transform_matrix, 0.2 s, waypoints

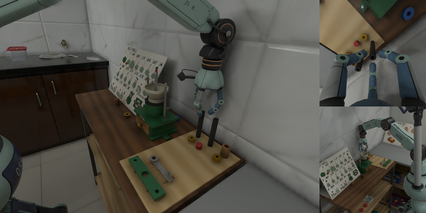R 618 -152 126, 0 0 -100, 96 26 1, 31, tips 0 -24 147, 20 12 146, -21 12 147. Base. Camera 196 -485 394, 51 73 -45, 83 -55 4
matrix: -0.263 0.965 0.005 0.618 0.965 0.263 0.002 -0.152 0.001 0.005 -1.000 0.126; gripper: 0.031; thumb: 0.000 -0.024 0.147; index: 0.020 0.012 0.146; middle: -0.021 0.012 0.147
base: 0.000 0.000 0.000

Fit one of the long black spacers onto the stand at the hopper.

matrix: -0.263 0.965 0.006 0.618 0.965 0.263 0.005 -0.151 0.003 0.007 -1.000 0.121; gripper: 0.021; thumb: 0.000 -0.019 0.147; index: 0.016 0.010 0.146; middle: -0.016 0.009 0.147
